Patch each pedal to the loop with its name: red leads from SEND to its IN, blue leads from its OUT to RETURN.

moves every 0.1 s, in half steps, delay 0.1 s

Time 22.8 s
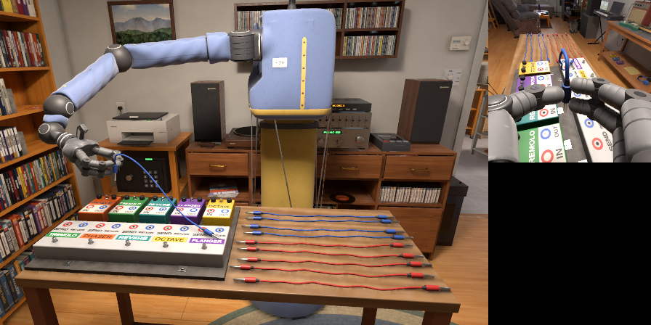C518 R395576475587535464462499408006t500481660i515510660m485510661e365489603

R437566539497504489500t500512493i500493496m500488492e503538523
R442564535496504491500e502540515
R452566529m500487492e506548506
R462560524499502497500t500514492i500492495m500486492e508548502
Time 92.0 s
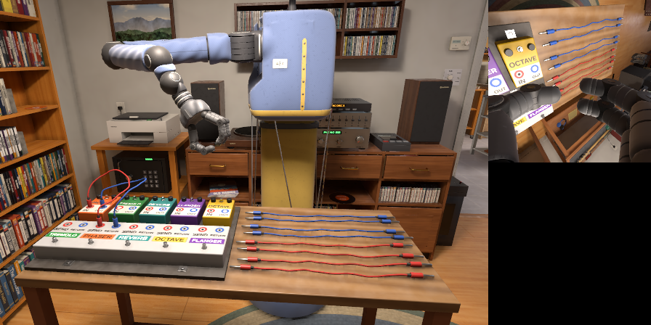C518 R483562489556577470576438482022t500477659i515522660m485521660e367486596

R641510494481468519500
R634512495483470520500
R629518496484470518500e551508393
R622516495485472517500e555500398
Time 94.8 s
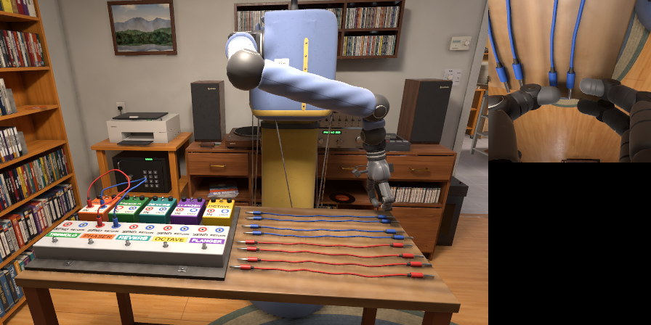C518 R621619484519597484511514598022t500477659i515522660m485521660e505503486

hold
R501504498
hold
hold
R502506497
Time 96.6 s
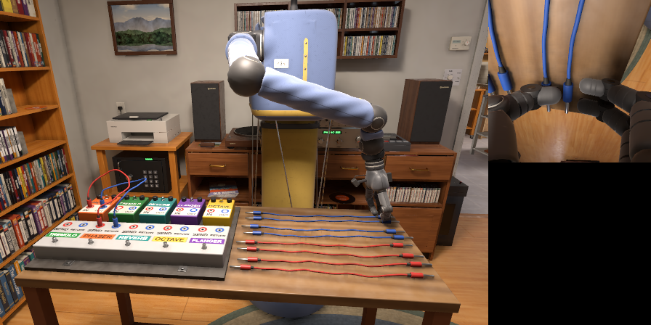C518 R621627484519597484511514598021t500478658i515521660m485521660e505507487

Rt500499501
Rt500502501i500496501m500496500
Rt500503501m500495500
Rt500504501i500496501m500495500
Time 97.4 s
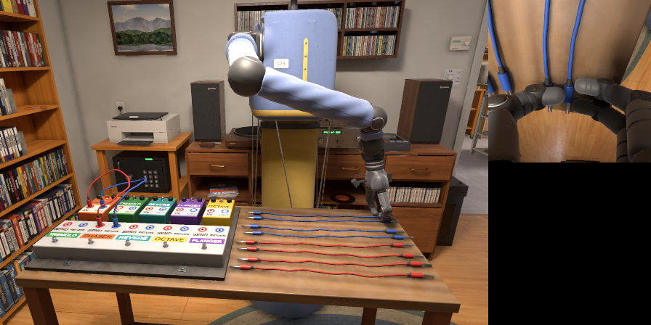C518 R621627483519597484511514598010t500483658i515516660m485515660e505508487

Rt500499500i500501500m500499499
Rt500504497i500497498m500495497
Rt500509494i500493495m500491494
Rt500513493i500490495m500488493
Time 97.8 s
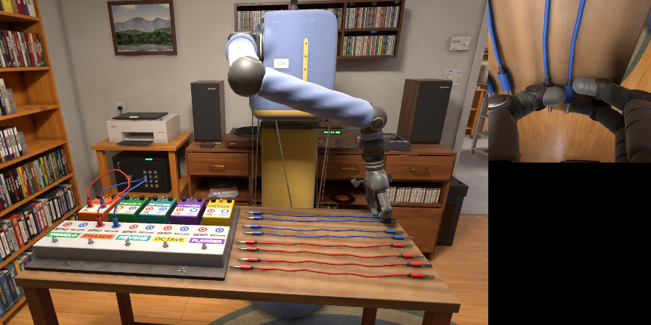C518 R621628483519597484511514598007t500484658i515513659m485513660e505508487

hold
Rt500514493i500489495m500487493
Rt500514492
hold
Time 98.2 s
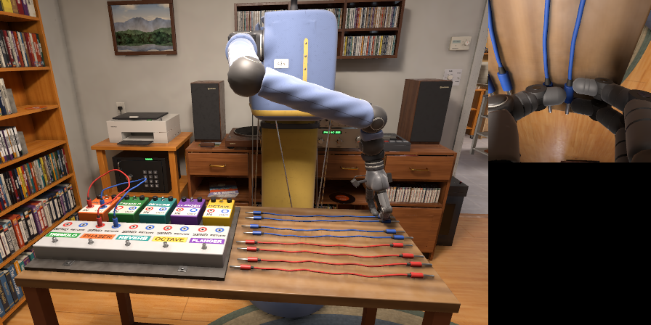C518 R621627483519597484511514598007t500484658i515513659m485513660e505508487

hold
hold
R501506498
R501494498
R499476497501504498500
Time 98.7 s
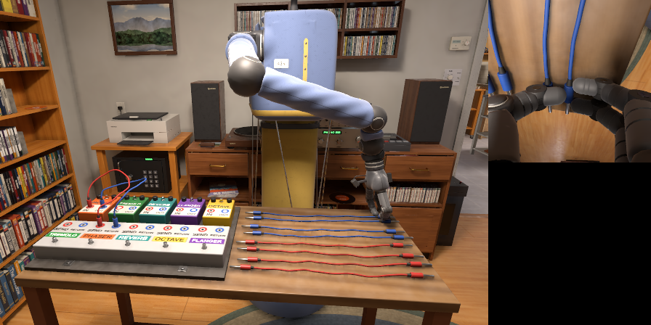C518 R621627483519597484511514598006t500484658i515513660m485513661e505508487

R492456498502510497500t500513492i500490495m500488493
R484440500503516495500t500510494i500492496m500490494
R474420501504524493500
R465408504504532489500t500511494e428452496
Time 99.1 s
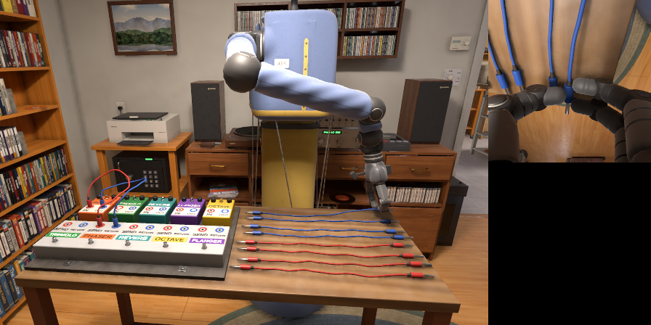C518 R619618483521596483518513597006t500484658i515513660m485513661e501503486

R454396503507540485500t500512492i500491495m500489493e409448499
R446392505510544483500t500514492i500489495m500487493e399448504
R436392506512552479500t500514491i500489494e390456513
R430400507513556478500t500515491i500488494m500486492e381464519
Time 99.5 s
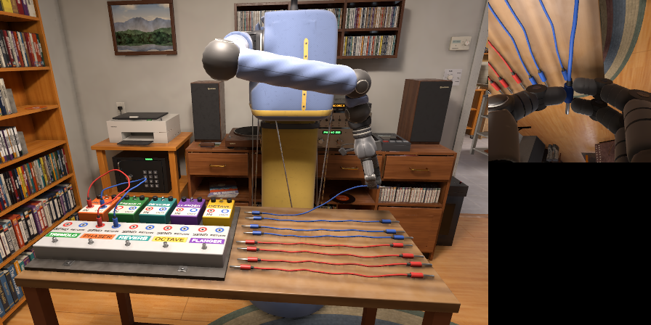C518 R609595485526595481546505589006t500484658i515513660m485513661e484494486

R421406506517560475500e369466528
R416416508519564472500
R410424509523568470500
R408430510526568469500
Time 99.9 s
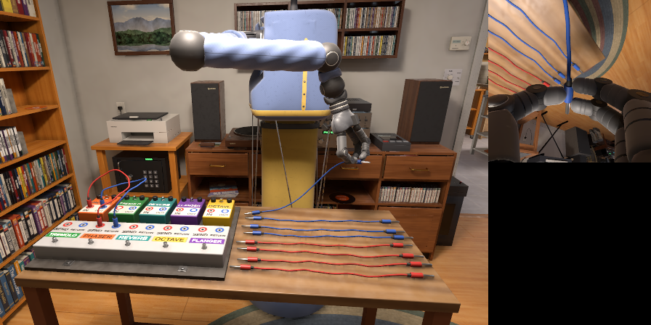C518 R593574487535591477579485560006t500484659i515512660m485512661e459488492

R406438509527568467500e346492573
R406450509530568466500e343500585
R406460509531566465500e348510600
R410468509531562468500
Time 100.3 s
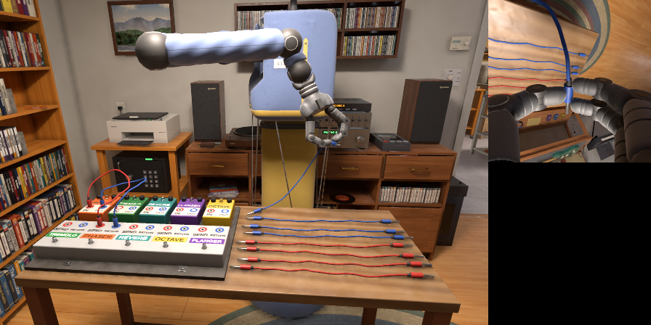C518 R572559490544586474590457510006t500484659i515512660m485512661e429488506

R411476507531558468500
R411478507532558466500
R410478509535558465500
R412478510536554463500e377506653
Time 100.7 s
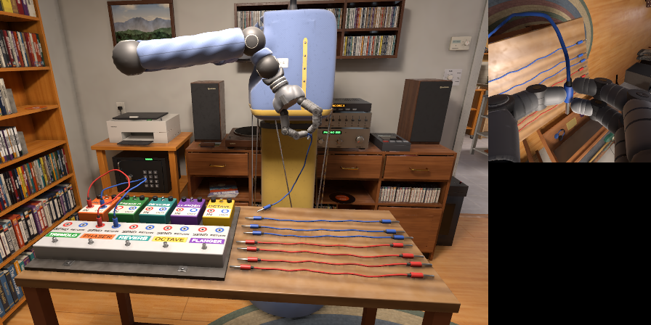C518 R553552493553580470569439461006t500484659i515512660m485512661e403492527

R414480507536552463500t500516489
R413480506538552464500
R411478507540550465500
R416478508541548464500
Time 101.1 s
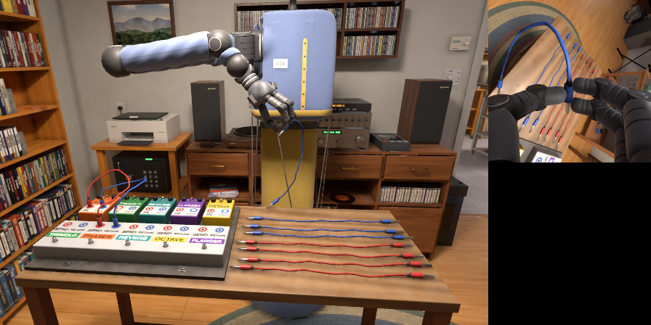C518 R533547496561573468528442424006t500484659i515512660m485512661e382494555

R416476508539546463500
R421474506537540466500e442474666
R429474506536536468500e454470654
R438476502534532471500e463470639
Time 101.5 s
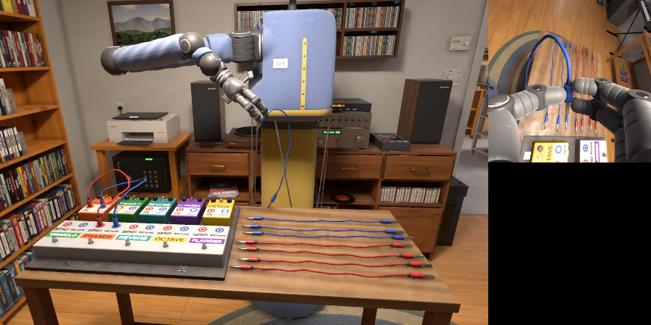C518 R515540498567565465487465407006t500484659i515512660m485512661e370492584

R445476502529528475500
R455470501524522479500
R462470501520518482500
R474468493514512488500t500515490i500490495m500488494
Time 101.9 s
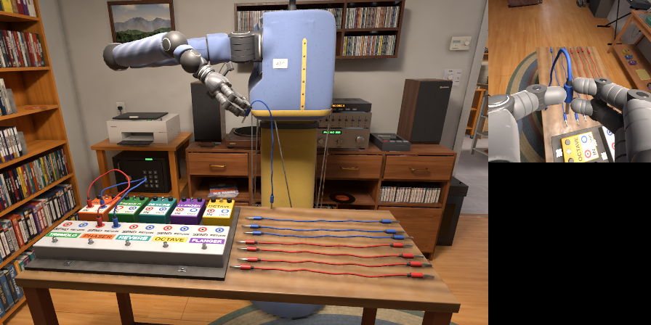C518 R503534500572559464462490408006t500484659i515512660m485512661e365487602

R482464487510508492500t500513491i500492496m500490495
R493472481t500514490i500491495m500488494e494496536
R499484478t500515489i500489494m500487493e497512528
R502492478t500513491i500491495m500489494e498522527
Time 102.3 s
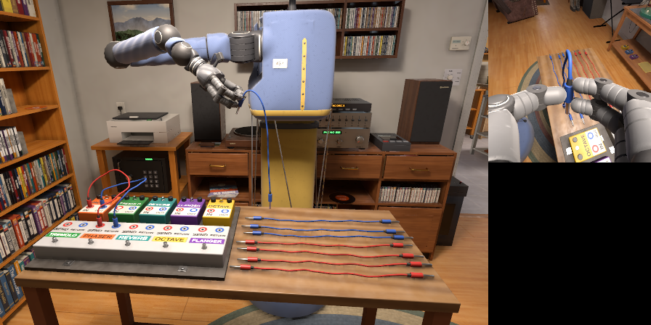C518 R498526498573557464456500410006t500484659i515513660m485513661e365486606

R501492479t500512492i500492496m500490495e498524527
R501492479e499528525
R501492479e499522521
R499492478e498512522
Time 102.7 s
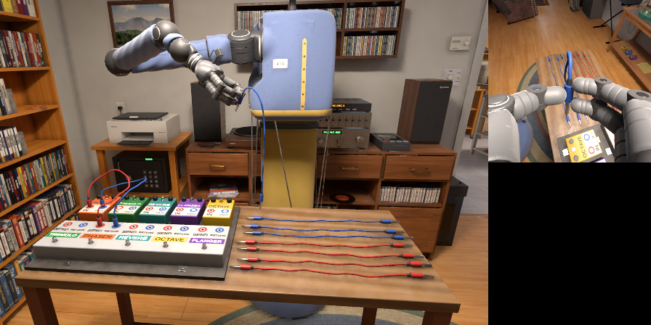C518 R498524495573557464456500410006t500484659i515513661m485513661e366495602

R502492478e496508526
R500486458e501504503
R497478428
R493480407
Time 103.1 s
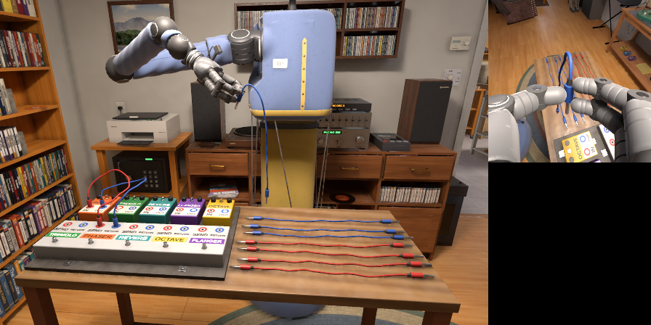C518 R497521489573557464456499410006t500484659i515513661m485513661e368501595

R492490404t500513491i500491495m500489494
R491498406500502500500t500512492i500492496
R489502407500502500500t500514491i500490495
R479502408t500515490i500489494m500487493
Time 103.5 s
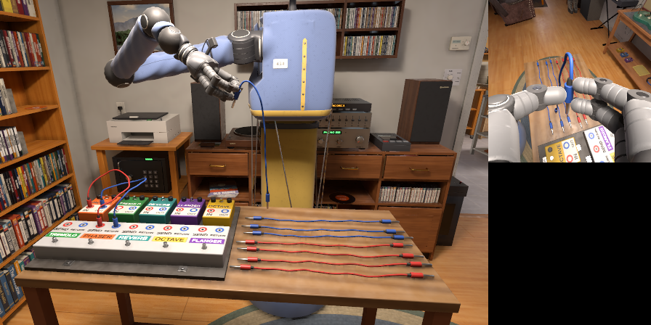C518 R495517470574557464456500410006t500484659i515513661m485513661e373505579

R470504410t500516489i500488494
R458502414t500514490i500489494
R449504422t500516489e496484502
R440506445i500488493m500486492
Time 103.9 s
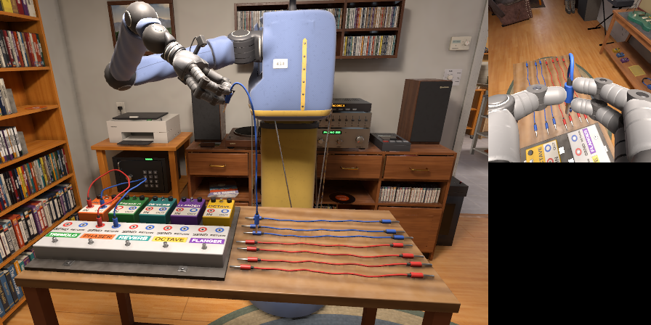C518 R488517451574557464456500410006t500484659i515513661m485513661e378507568

R431510470
R422516490t500514490i500490494m500488493
R415522502t500512492i500492496m500490495
R405530506
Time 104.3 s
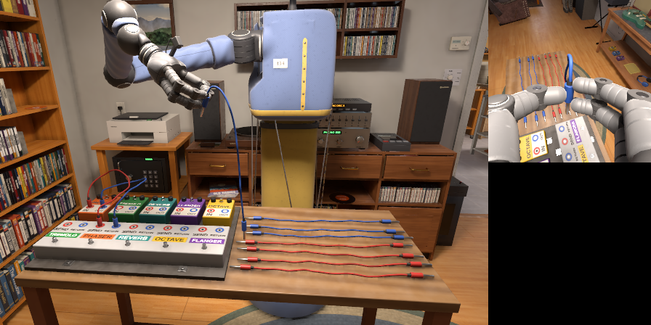C518 R473519444574557464456500410006t500484659i515513661m485513661e377504569

R396536505
R389540505e469480575
R383544509e471478576
R385552505e477484565
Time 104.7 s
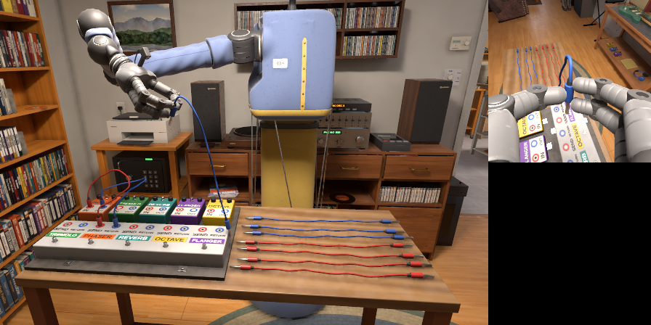C518 R451526447574557464456500410006t500484659i515513661m485513662e373502579

R392564498501500498500i500491495e484492549
R401580487500500496500t500513491i500490495m500488494
R410592478497500493500t500515490i500489494m500487493
R413598478495500490500t500516489i500488493m500486492
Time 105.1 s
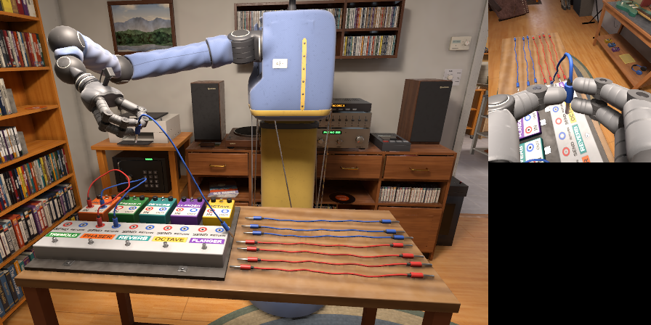C518 R426539447575556464456501410006t500484659i515513661m485513662e371502585

R413600478494500487500t500514490i500489494m500487493
R411598481493500484500t500515490
R409596487491500483500t500514490m500488493
R416582503491500483500t500515489i500488493m500486492
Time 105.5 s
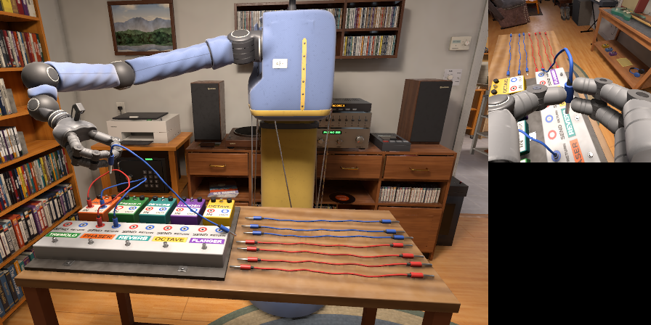C518 R407559444580546462457501410006t500484659i515513661m485513662e374508579

R423566519494498487500
R430554528495498490500e512480461
R441546525496500491500
R449540523497500493500e510474468
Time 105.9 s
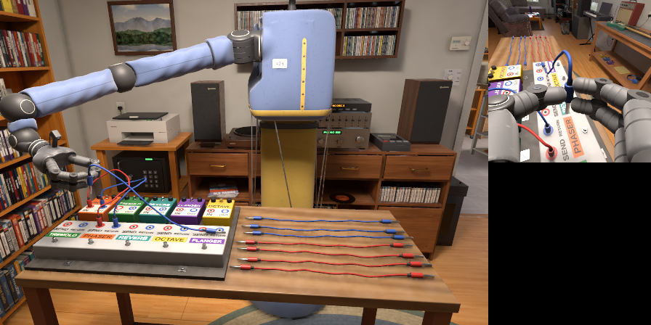C518 R389574448585534461458500409006t500484659i515513661m485513662e378508569

R455536520497500493500e504478481
R455542524499500495500e498488499
R465560528498500496500t500515490i500489494m500487493e501514503
R475574527498500496500t500516489i500488493m500486492e509536496
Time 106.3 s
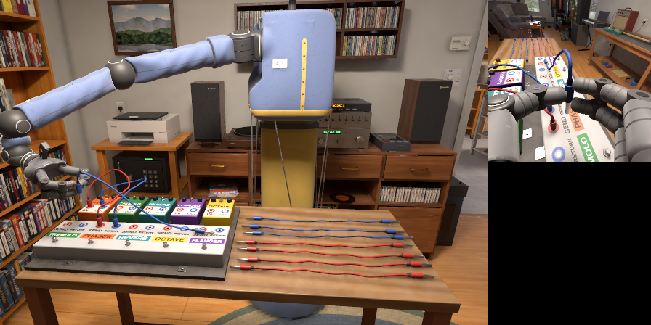C518 R378582453587528460458500409006t500484659i515513661m485513662e380505563

R486576520e516544489
R494562513t500514490i500489494m500487493e514538492
R501546505e511530497
R502532501t500511492i500492495m500490494e507522500
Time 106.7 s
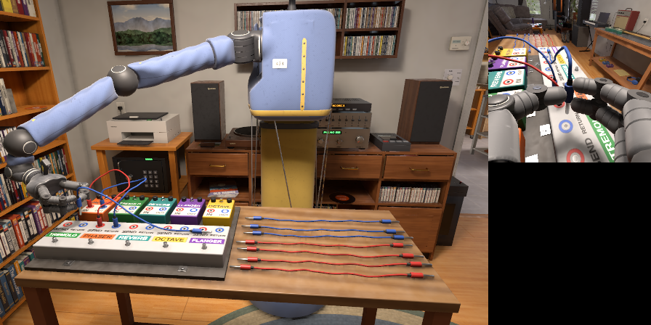C518 R373596458588526460459500409006t500484659i515513661m485513662e384513560

R503518499e503514502
Re498506503
hold
hold
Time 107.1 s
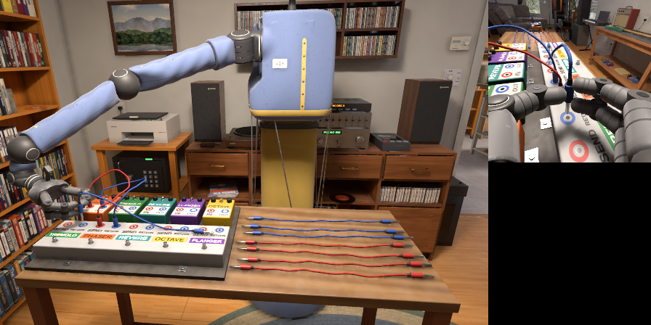C518 R373600459588526460458500409006t500484659i515513661m485513662e385515559

hold
hold
R504500498
R504498500
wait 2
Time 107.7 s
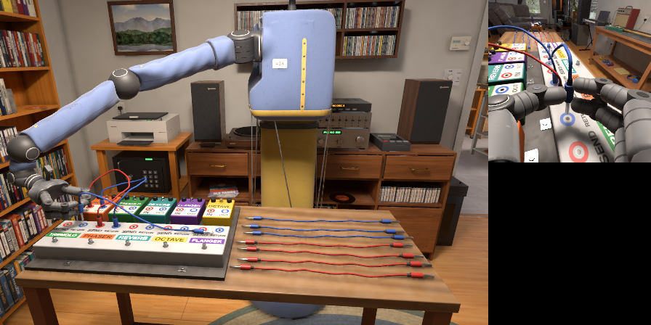C518 R373600459588526460458500409006t500484659i515513661m485513662e385515559

hold
R498512496495500492500
R496520495491500488500
R500522496495498490500t500512492i500491495m500489494
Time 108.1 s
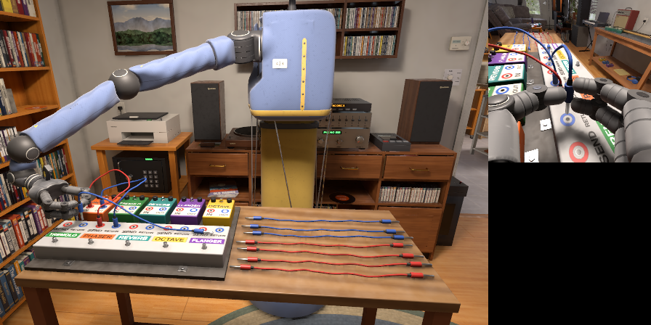C518 R373600459588524459458499409006t500484659i515513661m485513662e386516558

R501516498t500514491i500490494m500488493
R504514500t500511492i500492495m500490494
R502514501500502500500
R503518499
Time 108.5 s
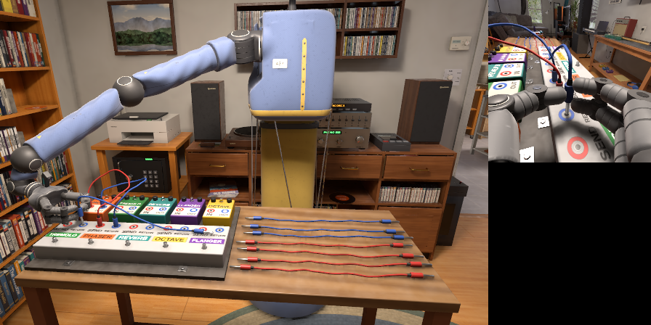C518 R372603459590519460459499409006t500484659i515513661m485513662e390522554

R504522498
R505522496
R504520498
R504516500t500513492i500490495m500489494
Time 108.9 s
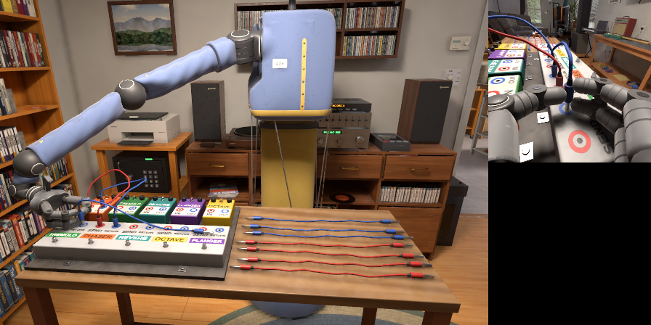C518 R372607458589519459459499409006t500484658i515513661m485513661e392526553

Rt500514491i500489494m500488493
Rt500516490i500488494m500486493
Ri500488493m500486492
hold
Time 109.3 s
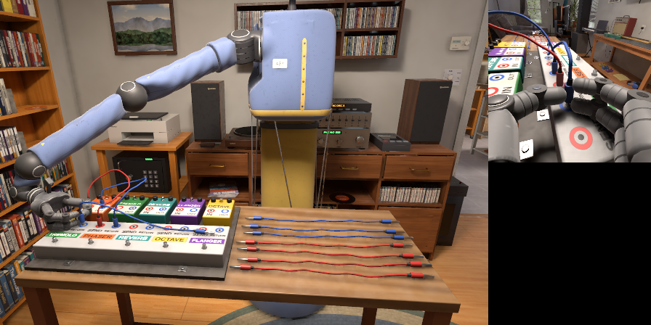C518 R372609459589519459459499409006t500484658i515513661m485513661e393527552

hold
R504502498t500512493i500491495m500489494
R504500498t500504497i500497498m500496498
R504498498t500499500i500501500m500501500
R504494498502500504500t500498500i500502500m500502500
R506484494509500520500t500496500i500504500m500504500
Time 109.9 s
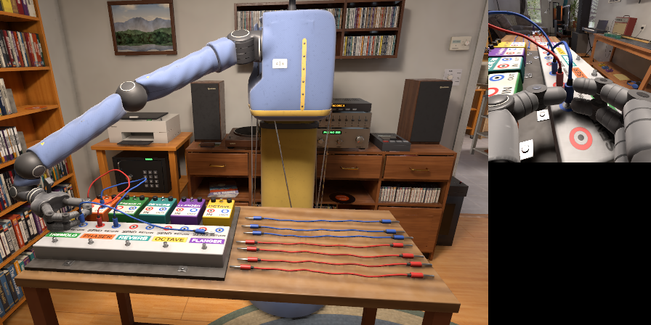C518 R372608459589519459459499409007t500484658i515513661m485513662e393527553

R509476494517500534500t500495500i500505500m500505500
R512474496519500535500t500495500i500506500m500506499
R515484498513498522500i500504499m500504499e474456524
R515492495t500499500i500502499e489482510
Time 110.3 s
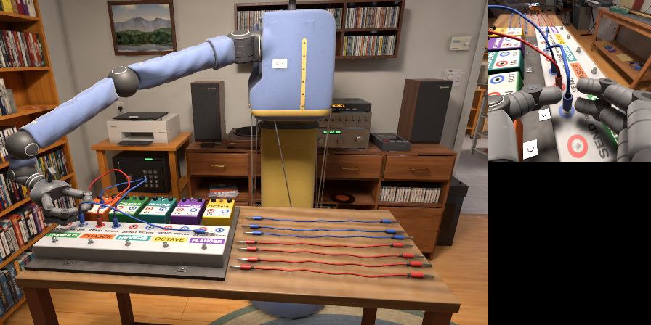C518 R374604458583540462458500409018t500478658i515519661m485519661e384513559

Rt500501500e498496503
hold
hold
hold
Rt500505500i500495500m500494499
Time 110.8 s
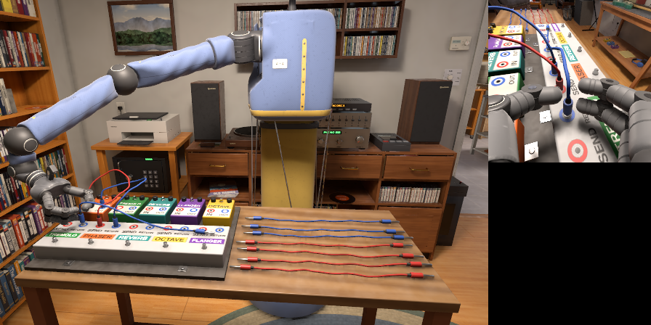C518 R375603457583542463459501409019t500479658i515520660m485520661e383511559

hold
Ri500495500
Rt500503500i500495500m500495500
Rt500503500i500495500m500495500
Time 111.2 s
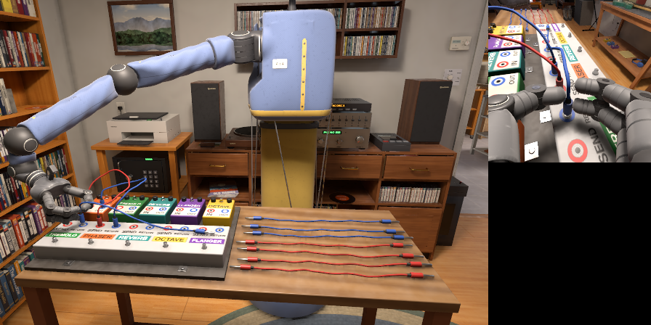C518 R375603457583542463459501409009t500484658i515515660m485515660e383511559

Rt500503500i500495500m500501500
Rt500501500i500495500
Rt500499499i500495500
Ri500495500
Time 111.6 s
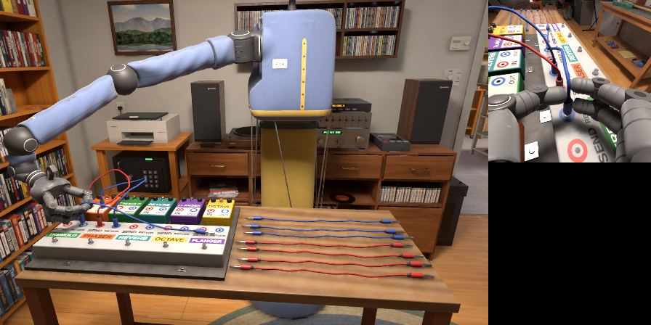C518 R375603457583542463459501409005t500485659i515509660m485515660e383511559

Rt500499500i500495500
Rt500503499i500499499m500498499
Rt500511494i500494495m500492496
Rt500518490i500488492m500486493
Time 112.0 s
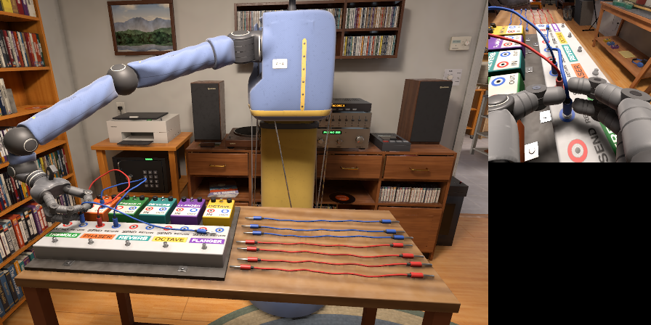C518 R375603457583542463459501409004t500484659i515506660m485515660e383511559

Rt500519487i500485490m500484491
Rt500518488m500484492
hold
R504506500t500517489i500487492
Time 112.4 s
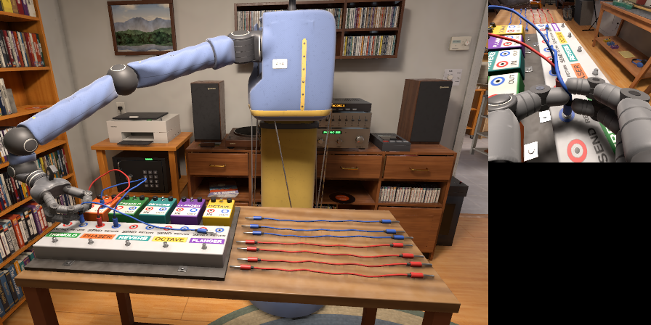C518 R375603457583542463459500409000t500489657i515504658m485514659e383511559

R504508500
R505512503
R507518504
R507524504
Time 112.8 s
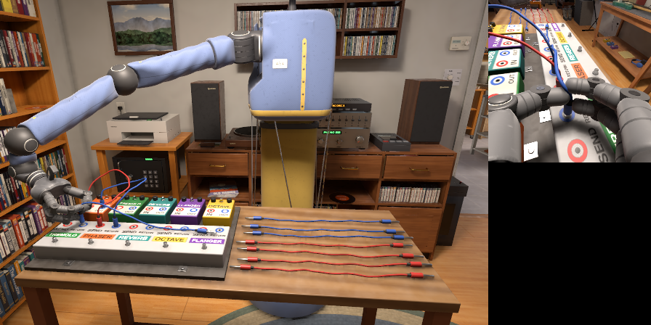C518 R375604457583542463459500409000t500489657i515503658m485514659e383511560

R508528502
R508528502i500487492
R508528502m500482491
R508530502i500487492
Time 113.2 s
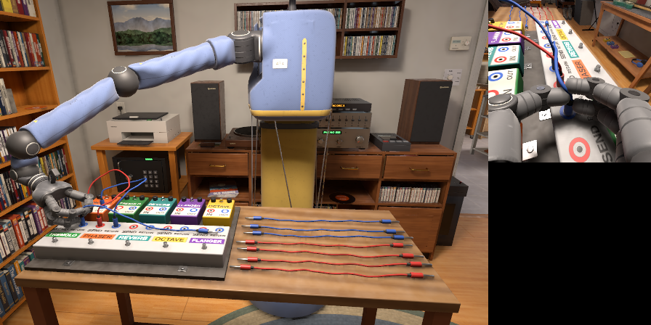C518 R375606458583542463459499409000t500489656i515503658m485515659e384513559

hold
R506528501
hold
hold
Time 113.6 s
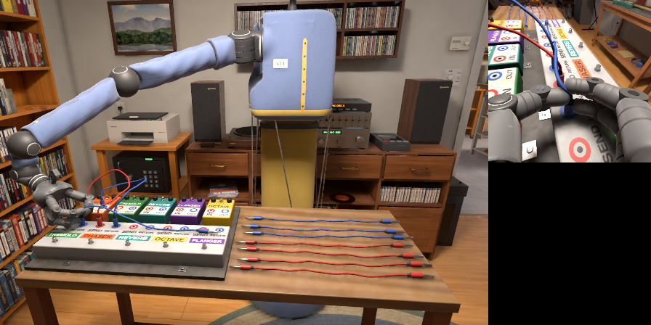C518 R376607457582542463459499409000t500489656i515502657m485515659e385513558

R506522501t500515491i500489494m500483492
R506516501t500506496i500499498m500491496
R506510501t500494501i500512501m500502499
R505506503t500488503i500519503m500507501
R499498506t500487504i500520504m500507501
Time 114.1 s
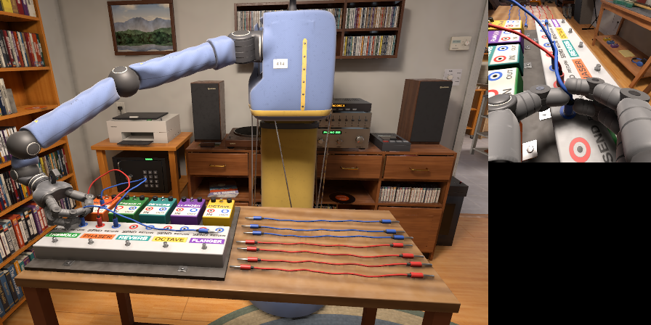C518 R376607458582543463459499409000t500488655i515504657m485515659e384513559

R489486507t500492502i500514502m500506501
R478472510496498502500i500504500m500502500
R474462512491494506500
R480446509482488515500t500501500i500498500m500499500
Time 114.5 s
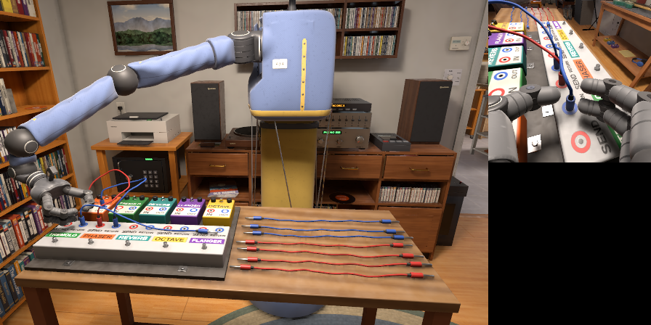C518 R372604459583542463460499409024t500476659i515523660m485522660e383510560

R491428504473482521500t500501500
R496410502465476530500e465426547
R497396501460470535500e474420536
R496392500460468535500e481426524
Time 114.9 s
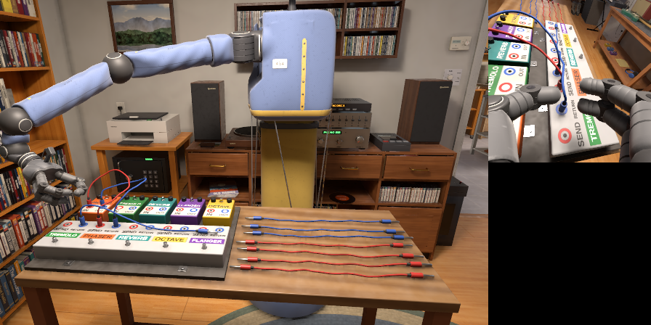C518 R369592461581547464470481407022t500477658i515522660m485522660e376498568

R497398501463466531500e487426518
R507408500464464532500e487426525
R518418497464462532500
R541448494464460532500
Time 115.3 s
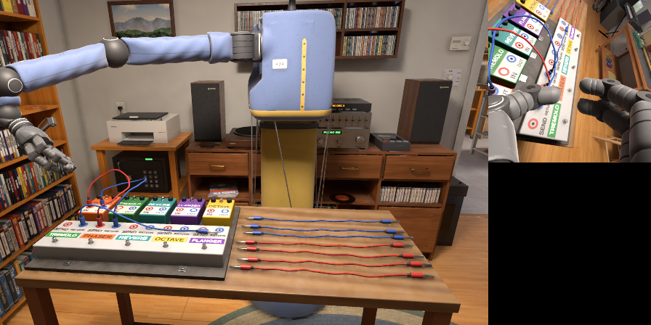C518 R368567461575558468505447415022t500477658i515522660m485522660e373482574

R569482486464458532500
R595508482464456532500
R611522478463454531500
R614528478463452531500
